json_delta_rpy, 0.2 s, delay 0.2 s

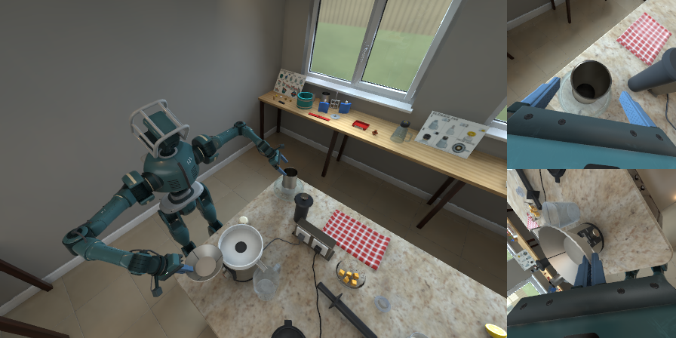R 537 -263 278, 28 52 -81, -38 -71 -59, 4. L 428 532 219, 57 36 -74, 54 -84 0, 110. Base. Camera 973 -314 1161, -51 51 -69, 73 68 -3

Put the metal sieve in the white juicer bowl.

{"right": {"position": {"x": 5.2, "y": 45.0, "z": 0.4}, "rotation": {"roll": 0.0, "pitch": 0.0, "yaw": -0.2}, "grip": 0.00}}
